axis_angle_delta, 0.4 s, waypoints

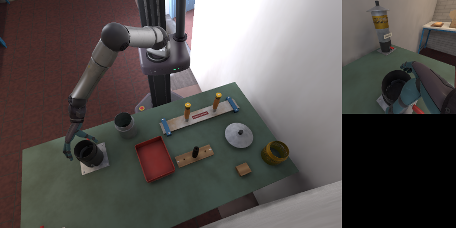R 526 -430 126, 52 32 -79, 52 -86 -1, 96, tips 15 -18 120, 21 112 121, 4 112 122, -13 113 119, -27 108 100. Base. Camera 926 -69 987, -51 8 -86, 18 98 -2

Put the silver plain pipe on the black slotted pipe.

position: -3.8 -1.8 5.6; thumb: 0.0 0.0 0.0; index: 0.0 0.1 0.0; ring: 0.0 0.0 0.0; little: -0.1 0.3 -0.2
